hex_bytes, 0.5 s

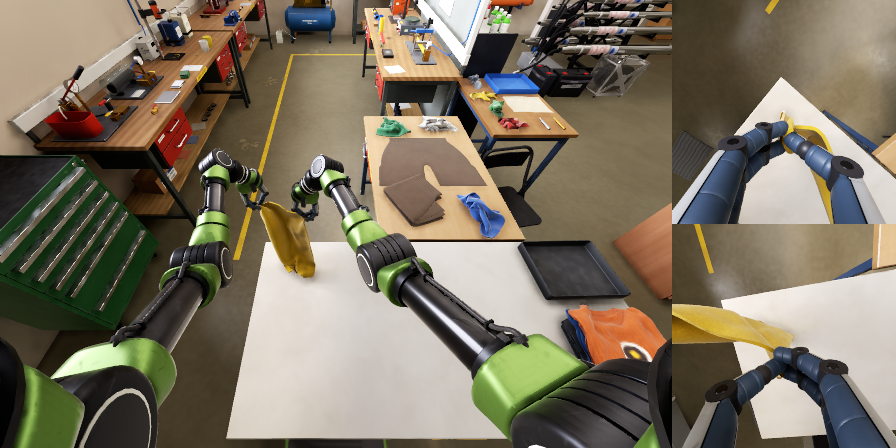R -104 711 594, -4 100 3, 100 4 -6, 0, tips 0 -6 143, 12 -2 143, -12 2 145. L -293 711 652, 0 100 4, 82 -2 58, 0, tips 0 9 144, 12 -3 147, -12 -4 146. Base. Head 0 52. Camera 1041, 0 79 62, 100 0 0

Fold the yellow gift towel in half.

76A9E75B57F0929856FFF80080080080080080080080080064A8465B676A904887FFF800800800800800800800800800800800800800800
